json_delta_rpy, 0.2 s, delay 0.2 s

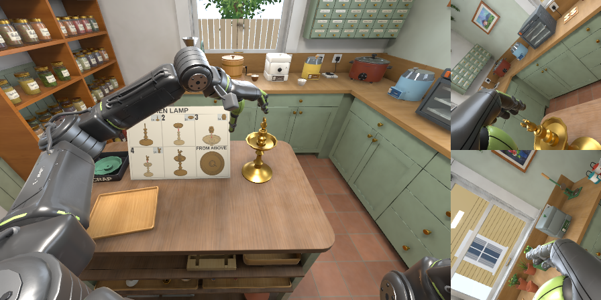R 407 -358 1356, 93 -36 10, -34 -93 -12, 96, tips 15 -12 123, 21 106 124, 4 106 125, -13 107 122, -28 104 102. L 548 193 1187, 35 -2 -94, -78 55 -30, 96, tips 15 12 123, 21 -104 125, 4 -106 125, -13 -106 121, -28 -101 104. Base. Head 27 38. Camera 99 41 1437, 70 36 -61, 45 -89 0

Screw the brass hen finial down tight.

{"right": {"position": {"x": 0.4, "y": -0.1, "z": -0.1}}, "left": {"position": {"x": 0.4, "y": -0.1, "z": -0.1}}}
